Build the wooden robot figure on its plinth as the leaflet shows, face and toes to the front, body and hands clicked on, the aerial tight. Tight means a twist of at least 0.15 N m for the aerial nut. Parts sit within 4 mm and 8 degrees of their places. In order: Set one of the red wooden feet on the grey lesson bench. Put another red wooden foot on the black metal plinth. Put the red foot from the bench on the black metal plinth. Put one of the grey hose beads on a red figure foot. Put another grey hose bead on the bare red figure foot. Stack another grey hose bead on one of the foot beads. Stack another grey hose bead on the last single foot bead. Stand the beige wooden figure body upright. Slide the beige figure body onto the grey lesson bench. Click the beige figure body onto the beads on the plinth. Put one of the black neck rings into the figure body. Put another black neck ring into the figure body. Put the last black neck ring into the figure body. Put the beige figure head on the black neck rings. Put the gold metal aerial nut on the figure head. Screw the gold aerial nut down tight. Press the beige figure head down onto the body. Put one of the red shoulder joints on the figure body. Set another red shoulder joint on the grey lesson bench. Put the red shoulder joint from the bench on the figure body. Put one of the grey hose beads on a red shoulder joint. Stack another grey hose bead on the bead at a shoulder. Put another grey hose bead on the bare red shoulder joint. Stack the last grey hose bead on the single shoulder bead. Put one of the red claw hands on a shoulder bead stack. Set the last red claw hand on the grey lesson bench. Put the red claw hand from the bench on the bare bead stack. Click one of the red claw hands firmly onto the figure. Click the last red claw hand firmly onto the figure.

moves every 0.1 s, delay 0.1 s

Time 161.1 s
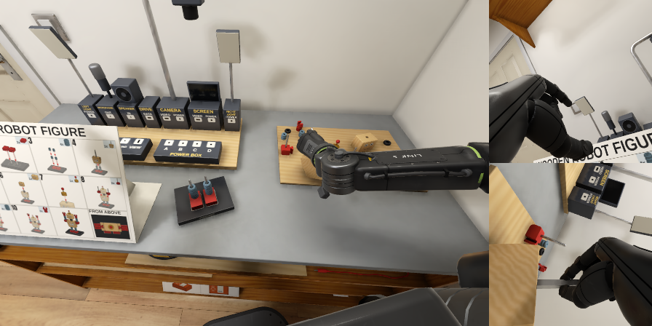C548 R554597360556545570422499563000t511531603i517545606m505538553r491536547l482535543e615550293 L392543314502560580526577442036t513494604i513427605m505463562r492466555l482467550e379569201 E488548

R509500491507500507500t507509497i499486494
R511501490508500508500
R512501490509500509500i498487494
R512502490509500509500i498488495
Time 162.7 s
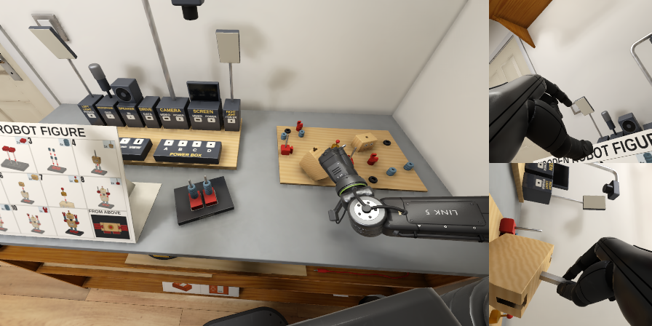C548 R564598349541534584430452553000t515532604i514547606m505538553r491536547l482535543e624556276 L392543314502560580525577442036t513494604i513427605m505463562r492466555l482467550e379569201 E488548

R500500500t502508497i502485494
R499498499t502510497i503484494
R498497501498500498500t502510496i503484494
R498497504496500496500
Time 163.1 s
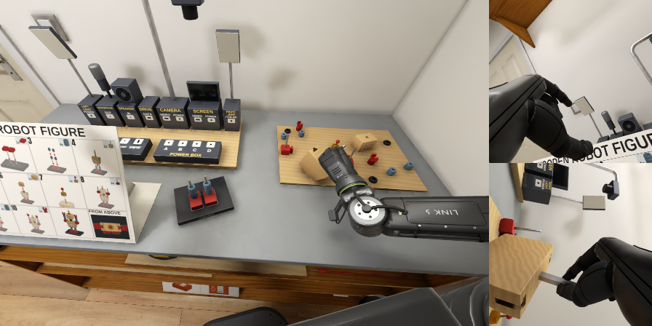C548 R563597349541535584430453554000t515531604i517546606m505538553r491536547l482535543e624556275 L392543314502560580525577442036t513494604i513427605m505463562r492466555l482467550e379569201 E488548

R496498507493501493500i499484493
R494497510490502491500t500512496
R492497511488502489500i501486494
R491497512487502488500e492498517
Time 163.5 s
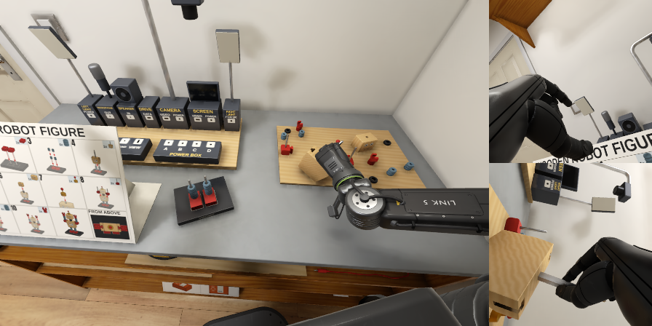C548 R562597352545538581428463558000t515529604i514544605m505538553r491536547l482535543e623556277 L392543314502560580525577442036t513494604i513427605m505463562r492466555l482467550e379569201 E488548

R491498512487502487500i502488495e492498519
R491498512487502488500
R491498512487502488500
R491497511488502489500
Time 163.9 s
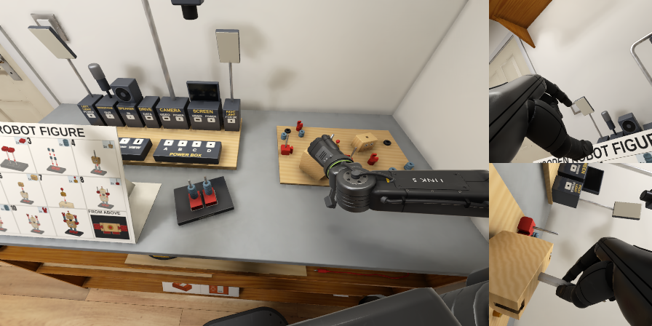C548 R559597356552543573425482564000t514529604i514545605m505538553r491536547l482535543e621555283 L392543314502560580525577442036t513494604i513427605m505463562r492466555l482467550e379569201 E488548

R492498509489501490500
R494498507492501492500
hold
hold
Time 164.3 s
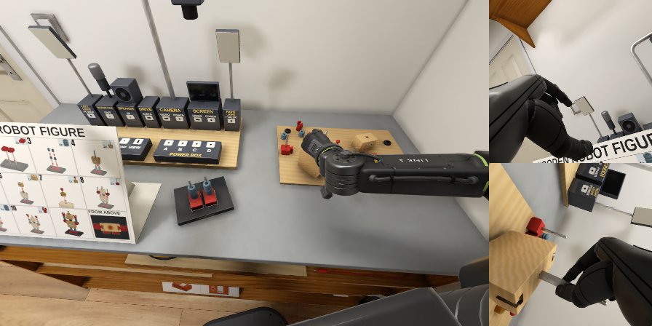C548 R557597359558545567425499566000t515529604i514545606m505538553r491536547l482535543e617553290 L392543314502560580526577442036t513494604i513427605m505463562r492466555l482467550e379569201 E488548

hold
hold
hold
Rt499513495
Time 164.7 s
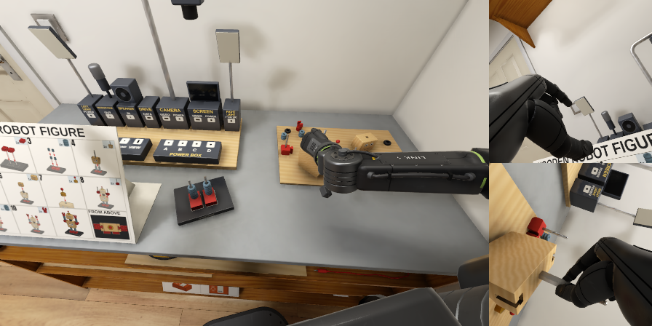C548 R557596359559545567425500566000t515529604i514545606m505538553r491536547l482535543e616553291 L392543314502560580525577442036t513494604i513427605m505463562r492466555l482467550e379569201 E488548

R500500499
R501501500
R501503501
R501503501
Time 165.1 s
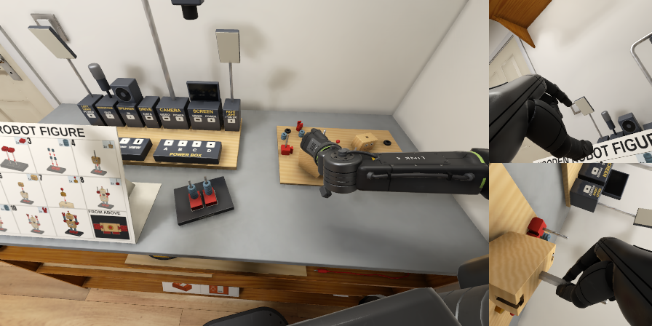C548 R557597359559545567425500566000t515530604i514545606m505538553r491536547l482535543e616553291 L392543314502560580525577442036t513494604i513427605m505463562r492466555l482467550e379569201 E488548

R500503500
R500502500
hold
hold
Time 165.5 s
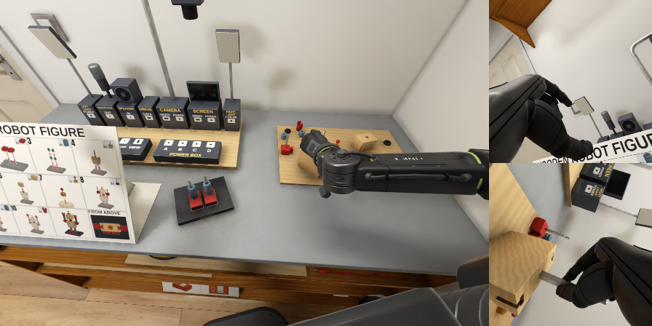C548 R557598360559545567425500566000t515530604i514545606m505538553r491536547l482535543e616553291 L392543314502560580525577442036t513494604i513427605m505463562r492466555l482467550e379569201 E488548

R500500499
hold
Rt498513496i502486495
hold
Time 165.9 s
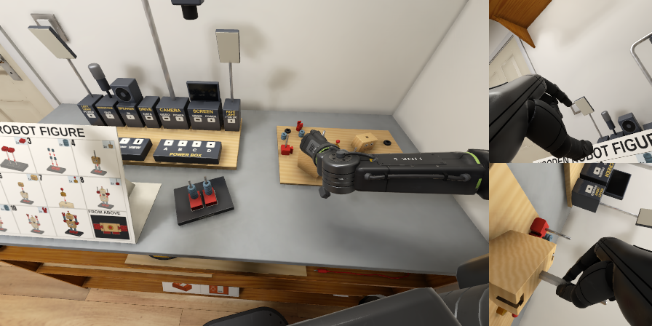C548 R557598360559545567425500566000t515530604i514545606m505538553r491536547l482535543e616554291 L392543314502560580525577442036t513494604i513427605m505463562r492466555l482467550e379569201 E488548

R501499499t499510497i502489496
Rt500503499i501496499
Rt501500500i500501500
Rt501499500i500501500
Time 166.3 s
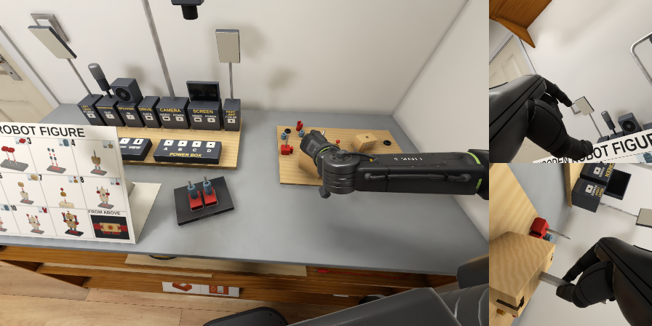C548 R557598360559545567425500566000t514529604i514546606m505538553r491536547l482535543e616554291 L392543314502560580525577442036t513494604i513427605m505463562r492466555l482467550e379569201 E488548

Rt501498499i500502499
Rt500498499i500502499
Rt500495500i499507500m500500501r500499501l500500501
Rt499490500i499512500m500501503
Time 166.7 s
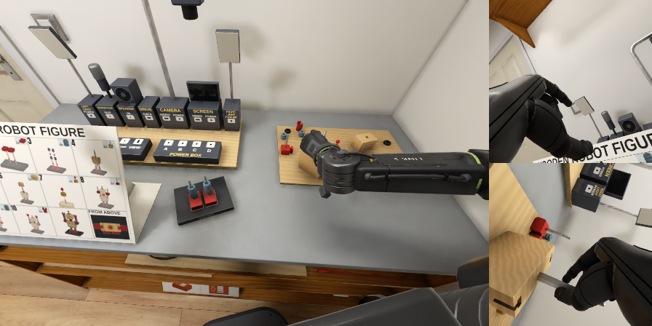C548 R557598360559545567425500566005t515525604i514548605m505538553r491536547l482535543e616554291 L392543314502560580525577442036t513494604i513427605m505463562r492466555l482467550e379569201 E488548

Rt498491500m500500504r500499505l500498504
Rt498496500m500499506r500499504l500499503
Rt499502500m500498504l501499505
Rm500500502r501499503
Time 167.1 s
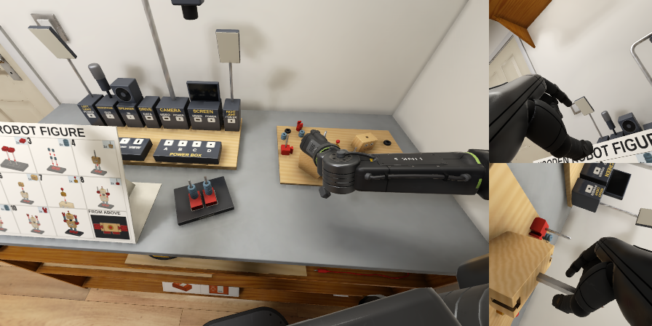C548 R557598360559545567425500566018t513517604i513559605m505537559r491534551l481534546e616554291 L392543314502560580525577442036t513494604i513427605m505463562r492466555l482467550e379569201 E488548

Rm500500502l501499502
Rr500499502l500500501
R499499498r500500502l500500501
R496497494498500502500m500500501
R491494489495500504500m500500501
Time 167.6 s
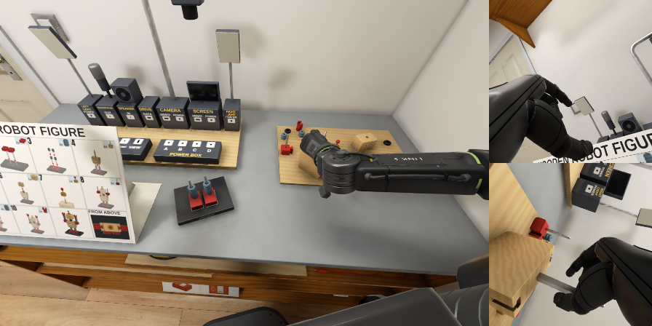C548 R557598360559545567425500566015t513520604i513559605m505537561r492533554l482533550e616554291 L392543314502560580525577442036t513494604i513427605m505463562r492466555l482467550e379569201 E488548

R489489486491500507500m500500501
R488485485488501510500
R491483488486501512500
R493481491485500514500
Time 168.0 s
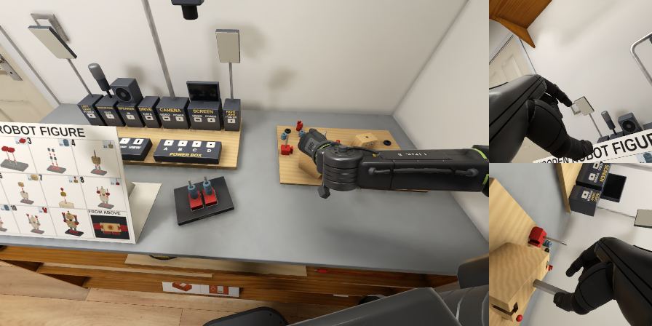C548 R554596356556554563425500566015t513520604i513559605m505537562r492533555l482533550e616552291 L392543314502560580525577442036t513494604i513427605m505463562r492466555l482467550e379569201 E488548

R496481494484500514500
R498482497484500514500
R500483499485500514500
R501483500486500513500
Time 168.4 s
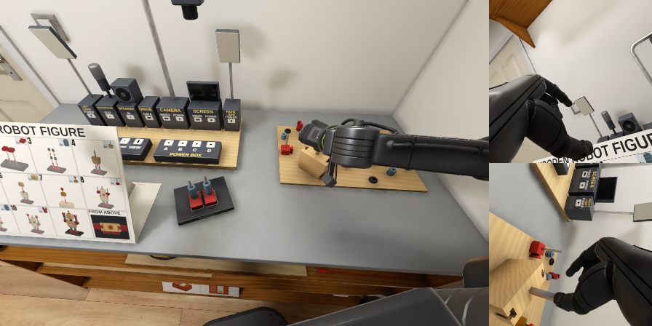C548 R551591354546572551426501567015t513520604i513559605m505537562r492533555l482533550e618549288 L392543314502560580525577442036t513494604i513427605m505463562r492466555l482467550e379569201 E488548

R502485500488500512500
R501489500490500509500
R501493500494500506500
hold
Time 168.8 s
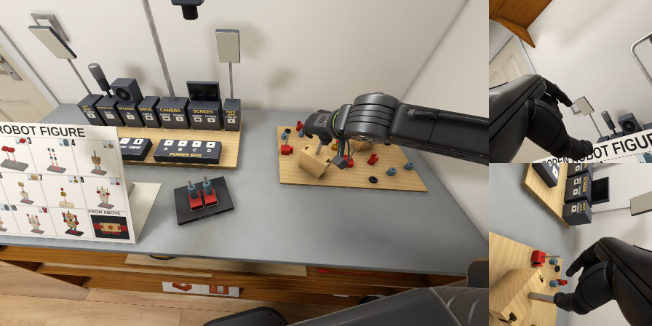C548 R551586354535585539425500567015t513520604i513559605m505537562r492533555l482533550e619547286 L392543314502560580525577442036t513494604i513427605m505463562r492466555l482467550e379569201 E488548

hold
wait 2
Rt500499500i500501500m500500501
Rt499493501i500509501m499500509r500499504l500499501
Rt499482501i502519501m498512529r499502522l501498512
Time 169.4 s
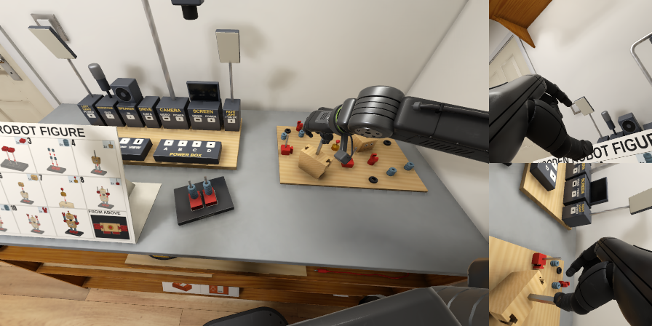C548 R551586354533587537425500567015t513520604i513559605m505537562r492533555l482533550e619547285 L392543314502560580525577442036t513494604i513427605m505463562r492466555l482467550e379569201 E488548

Rt500474499i502524499m498531539r497524543l499509532
Rt501477498i503518498m499549531r496548541l495537538
Ri504512498m500537514r498548523l493552523
Rm500521501r500534504l496542504
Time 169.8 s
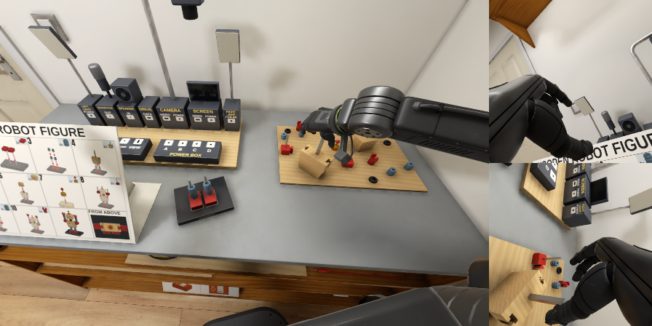C548 R551586354533587537425500567066t513496605i515584605m503565603r489554599l481542583e619547285 L392543314502560580525577442036t513494604i513427605m505463562r492466555l482467550e379569201 E488548

Rm500510499r501516498l499522495
Rm500506500l500509496
hold
hold
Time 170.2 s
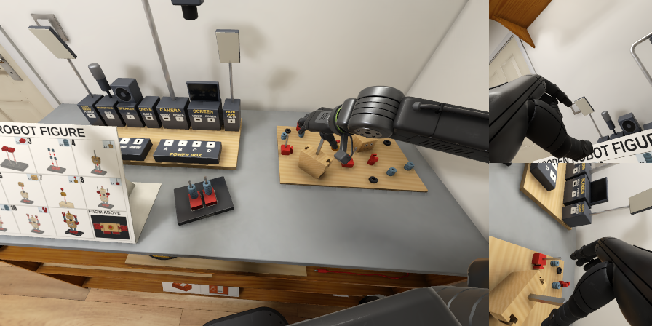C548 R551586354533587537425500567081t513490603i518590604m503589605r489589602l477586587e619547285 L392543314502560580525577442036t513494604i513427605m505463562r492466555l482467550e379569201 E488548

R501488499t499509501i500495501m500493500r500494500l500496502
R502477499500501500500t499515501i500489501m500488500r500489500l500491504
R502472500497506502500t500514501i500487501m500488500r500488500l500490505
R503476500495512505500t500504500i500489500m500489500r500489500l500495502
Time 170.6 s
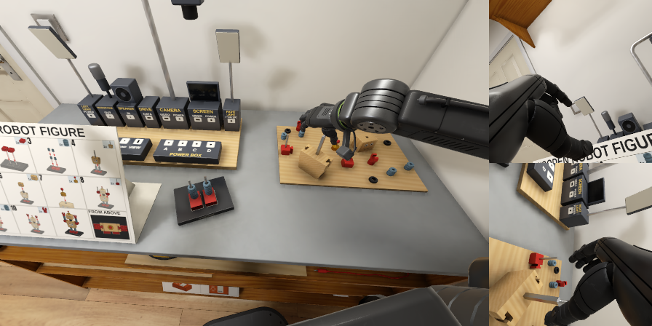C548 R551582354533587537426500567067t512501605i518581605m503581605r489581602l477579590e619547285 L392543314502560580525577442036t513494604i513427605m505463562r492466555l482467550e379569201 E488548

R503482501493517507500t500504500i500495500m500495500r500495500l500497501
R504485502493520509500t500502500i500501500m500501500r500497500e494489508
R505487502493521509500t500508500i500499500m500500499
R507487502493521510500t500501500m500498500r500499500
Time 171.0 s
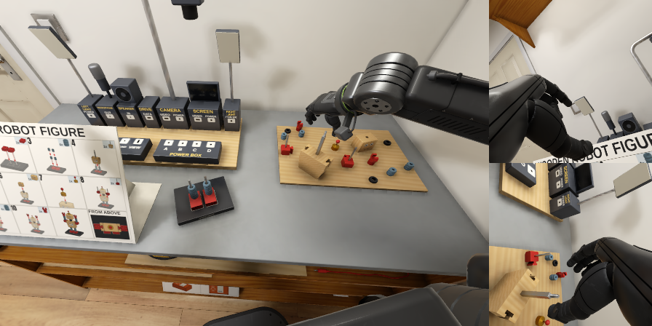C548 R552576354532592524440500580057t513506605i518575606m503575605r489574602l477575592e618544288 L392543314502560580526577442036t513494604i513427605m505463562r492466555l482467550e379569201 E488548

R509489501494521510500t500503500m500498500
R511491501495521511500t500498500m500498501
R513496502496521511500m500499500
R514499502496521511500
